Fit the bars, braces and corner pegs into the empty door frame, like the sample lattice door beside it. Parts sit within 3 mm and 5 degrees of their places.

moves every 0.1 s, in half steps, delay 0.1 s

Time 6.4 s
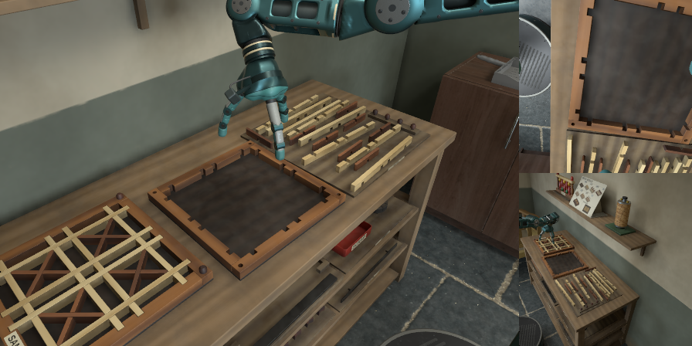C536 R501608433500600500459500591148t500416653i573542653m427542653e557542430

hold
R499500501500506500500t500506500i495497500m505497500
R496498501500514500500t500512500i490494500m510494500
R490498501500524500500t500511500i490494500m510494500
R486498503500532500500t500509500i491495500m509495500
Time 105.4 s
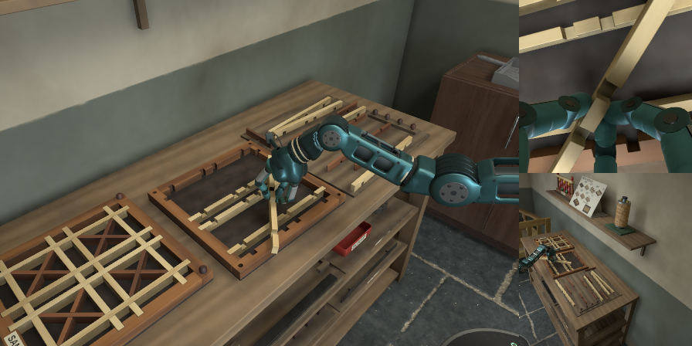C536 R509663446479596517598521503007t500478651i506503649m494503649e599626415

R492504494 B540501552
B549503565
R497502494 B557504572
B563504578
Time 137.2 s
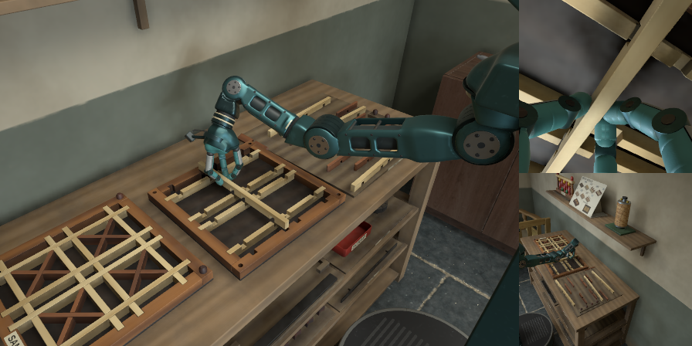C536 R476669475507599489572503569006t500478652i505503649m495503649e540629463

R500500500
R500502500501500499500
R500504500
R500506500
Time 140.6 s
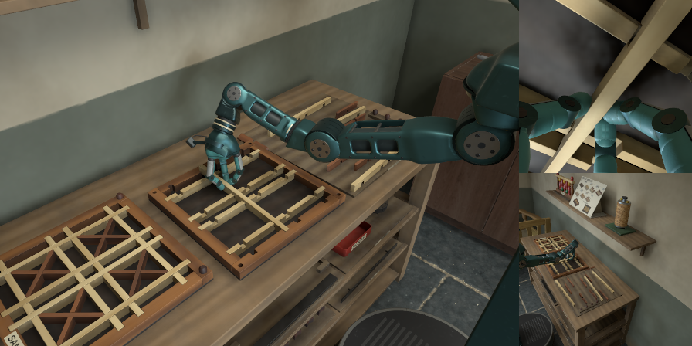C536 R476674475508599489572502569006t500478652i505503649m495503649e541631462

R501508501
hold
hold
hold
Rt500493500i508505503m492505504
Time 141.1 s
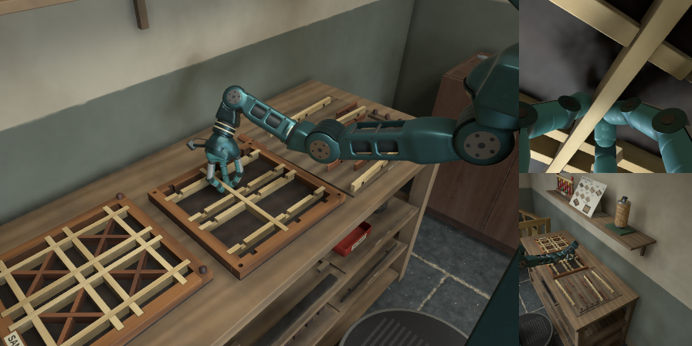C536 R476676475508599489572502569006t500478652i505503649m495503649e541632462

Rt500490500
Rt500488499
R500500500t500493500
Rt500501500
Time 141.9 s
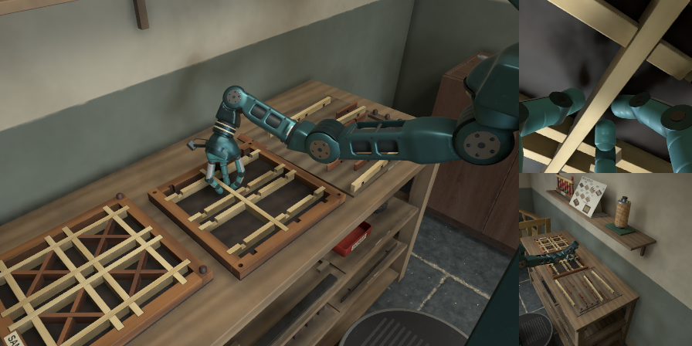C536 R476676475508599489572502569023t500472652i513508652m487508653e541632462

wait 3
R500486500
R500472500
R500462500
R503464503500502500500
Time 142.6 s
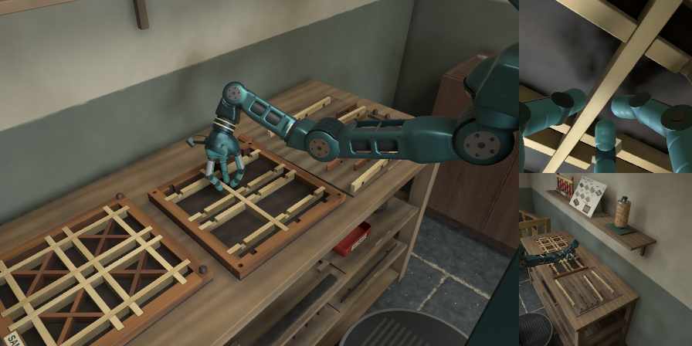C536 R476673475508599489572502569022t500472653i513508652m487508653e541631462

R513470524501510501500
R527478547500522503500
R540484566500532503500
R546486577500536503500
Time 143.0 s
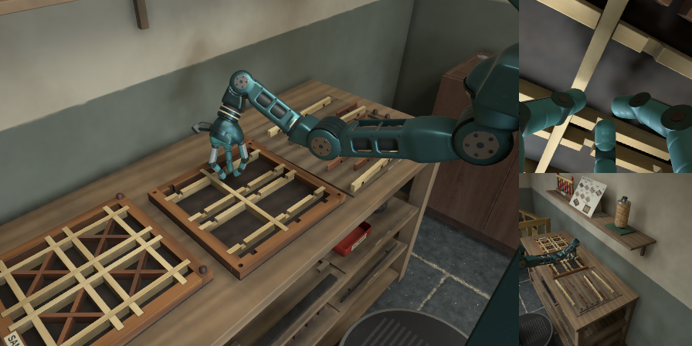C536 R480667481506599489579502561022t500472653i513508652m487508653e543631465

R547488581502540504500
R547490581502540504500
R549492580503538503500
R547492581503538503500
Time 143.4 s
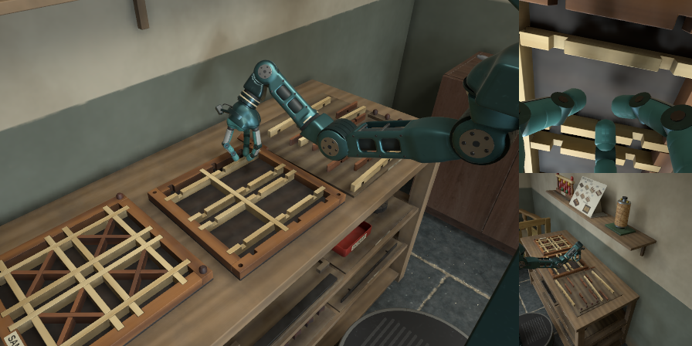C536 R490664498499599489593505537022t500472653i513508652m487508653e551637472

R546496580503540503500
R546496580503540503500
R547498578503538503500
R547498581506538503500
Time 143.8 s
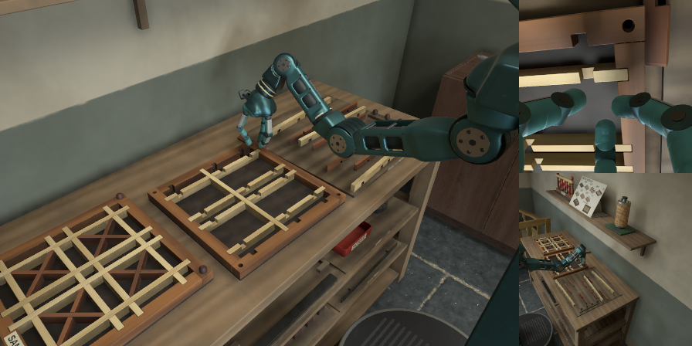C536 R499663515494599491599506509022t500472653i513508652m487508653e558640479

R547500581506538503500
R546500580504540501500
R546504580504540501500
R546504580504540501500
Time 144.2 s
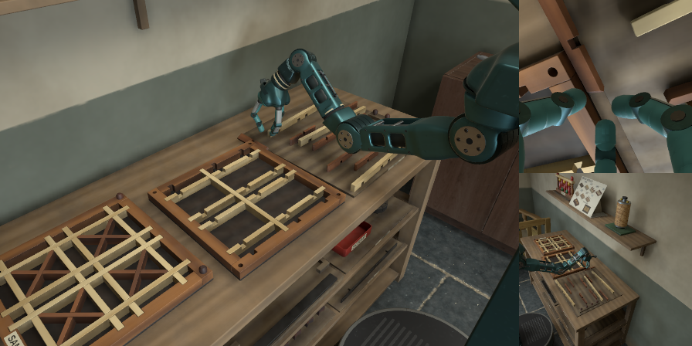C536 R509663532491600496598508481022t500472653i513508652m487508653e565640484

R547506578504538501500
R546506580506538500500
R546508580506538500500
R544510578507538501500
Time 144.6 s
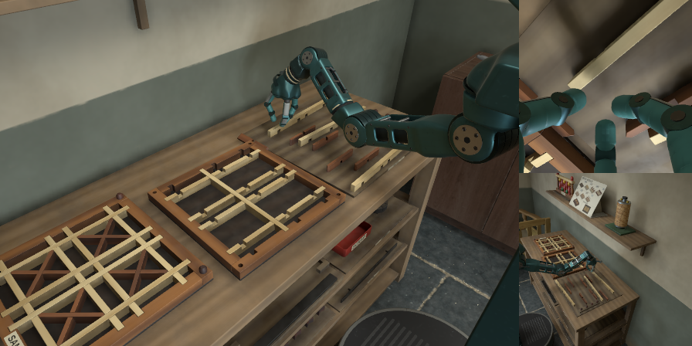C536 R519665549490600502589509455022t500472653i513508652m487508653e570639489

R540512568506534500500
R532510556504528501500
R525510540503520500500
R516512527503514500500
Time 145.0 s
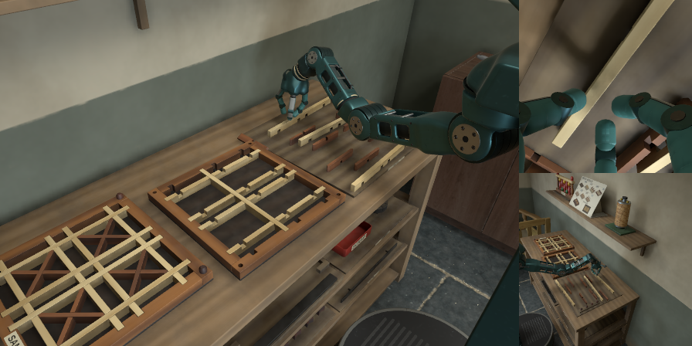C536 R526667562490599507576512436022t500472653i513508652m487508653e574636493

R507506515
R503502506
hold
hold
hold
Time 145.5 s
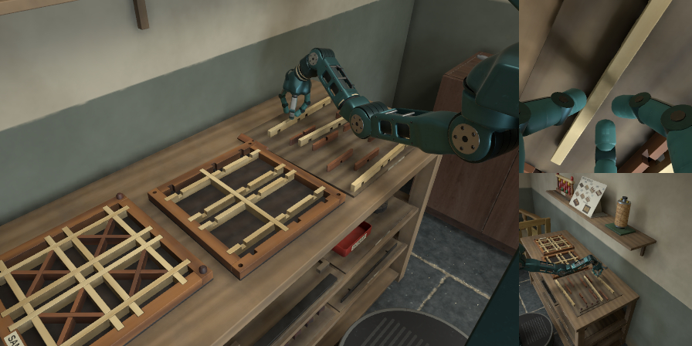C536 R528668565491599508573512433022t500472653i513508652m487508653e575635494

R499500499
hold
R499502499500502500500
hold
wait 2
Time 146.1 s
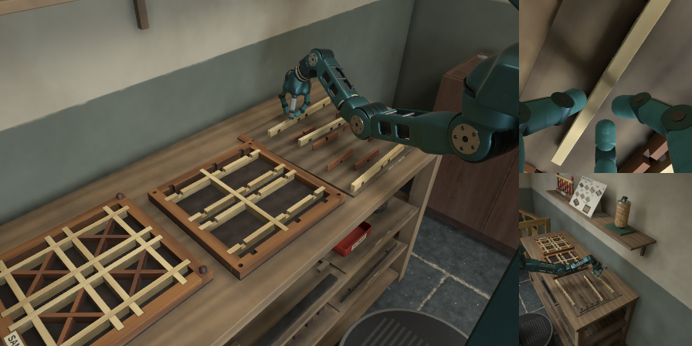C536 R528668565491599508573512433022t500472653i513508652m487508653e575635493

R499498501
hold
R499498501
hold
hold
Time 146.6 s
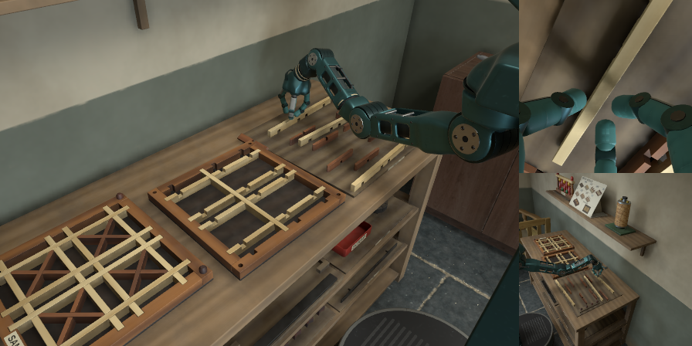C536 R528668565491599508573512433022t500472653i513508652m487508653e575635493

hold
R500510500
R500522500
R500530500
R500530500
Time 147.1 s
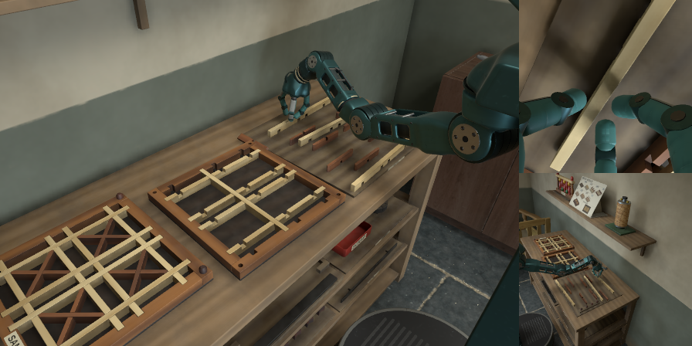C536 R528671565491599508573512433022t500472653i513508652m487508653e575635493

R500524500
R501518499
hold
R500504500
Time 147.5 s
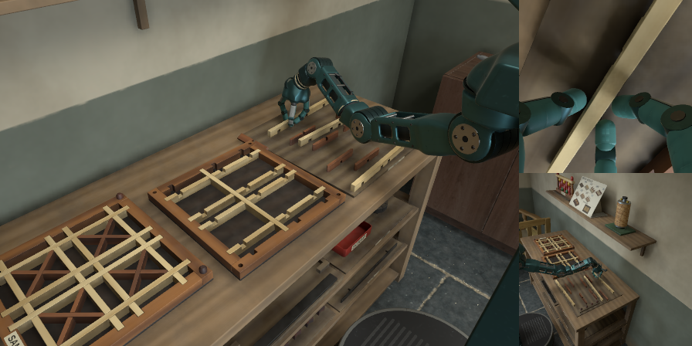C536 R528676565491599508573512433022t500472653i513508652m487508653e575638492

hold
R500500500
Rt500503500i498499501m502499500
Rt500509500
Rt500513500i498499500
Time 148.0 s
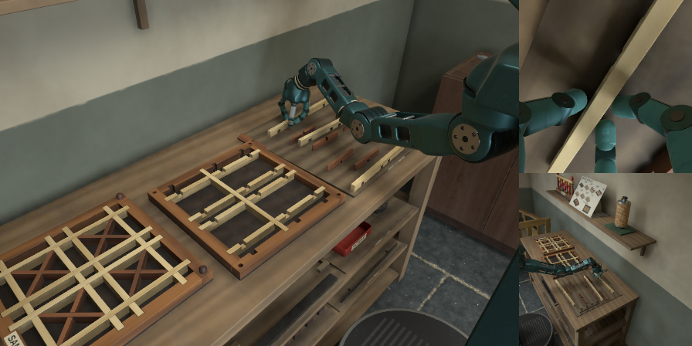C536 R528676565491599508573512433021t500474653i513507653m487507653e575638492

Rt500505499i498499499m502499499
Rt500505496i489494494m511494494
Rt500513492i479488487m521488487
Rt500519489i475485482m525486482
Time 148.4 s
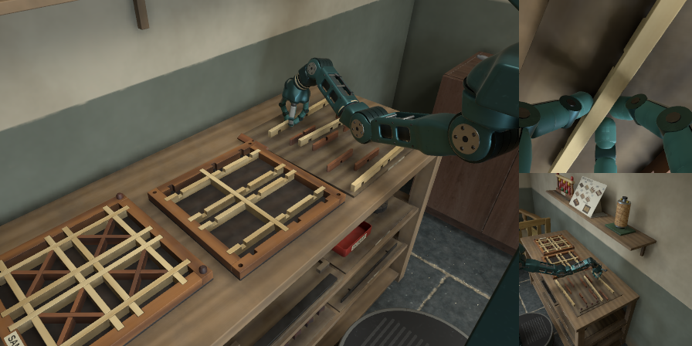C536 R528676565491599508573512433011t500478652i509505651m491505651e575638492

Rt500523488i478487483m522487483
R500498500i477487481m522487482
R500492500
R500482500
